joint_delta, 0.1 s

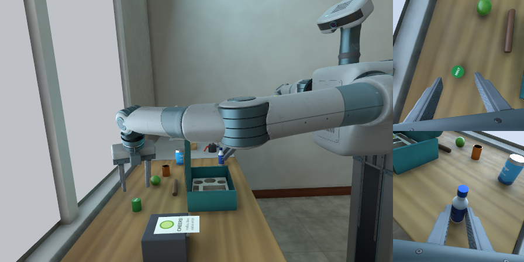R joints 87 98 -124 128 -132 7 18, 465 -403 861, 68 46 -58, 56 -83 0, 29. L joints 86 21 -86 58 -83 71 -33, 809 91 928, 14 -35 -93, -93 -38 0, 67. Torso joints 686. Base. Camera 571 853 1248, 3 -98 -18, -100 -2 -5

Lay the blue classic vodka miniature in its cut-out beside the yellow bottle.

R494500505499506499496494 B500500500
